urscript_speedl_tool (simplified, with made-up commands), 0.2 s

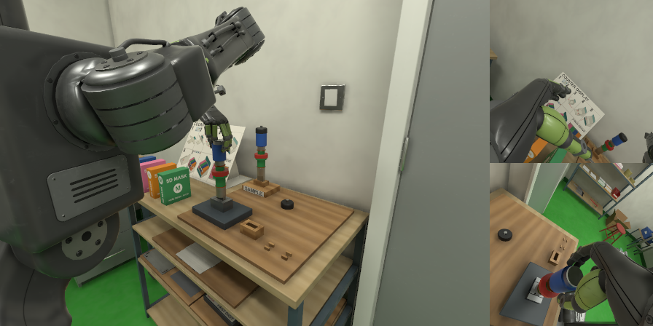R -86 160 729, 0 100 1, 67 1 -74, 53, tips 15 13 124, 23 81 125, 6 81 125, -10 41 65, -22 40 58. L -446 -7 845, 95 25 17, 17 3 -98, 96, tips 15 12 123, 21 -106 124, 4 -106 125, -13 -107 122, -28 -104 102. Base. Camera 1213, 0 29 96, 100 1 0

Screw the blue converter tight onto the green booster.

right: speedl(in_tool([-0.005, 0.001, 0.002, 0.01, 0.02, -2.07]), a=5)
right: rq_move(115)
right: set_thumb([0.000, 0.000, 0.000])
right: set_index([0.000, 0.000, 0.000])
right: set_middle([0.000, 0.000, 0.000])
right: set_ring([0.000, 0.000, 0.000])
right: set_little([0.004, -0.003, 0.006])
left: speedl(in_tool([0.000, 0.001, -0.001, 0.00, 0.00, 0.00]), a=5)
left: rq_move(0)
left: set_thumb([0.000, 0.000, 0.000])
left: set_index([0.000, 0.000, 0.000])
left: set_middle([0.000, 0.000, 0.000])
left: set_ring([0.000, 0.000, 0.000])
left: set_little([0.000, 0.000, 0.000])
set_base([0.000, 0.000, 0.00])
